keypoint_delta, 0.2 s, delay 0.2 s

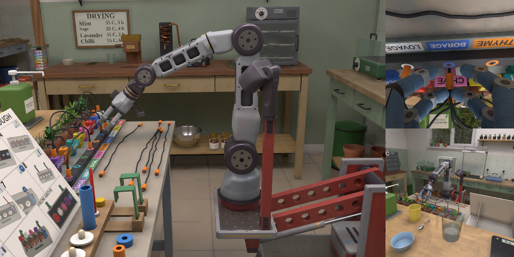R -340 420 1406, -66 75 4, -6 1 -100, 29, tips 18 -23 147, 18 23 147, -18 9 144, -18 -9 144. Base. Camera 1295, -1 30 95, 100 2 0

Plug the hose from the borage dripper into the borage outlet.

R500512500501500500500500500t500500500i500500500m500486493r500514493 B500500500
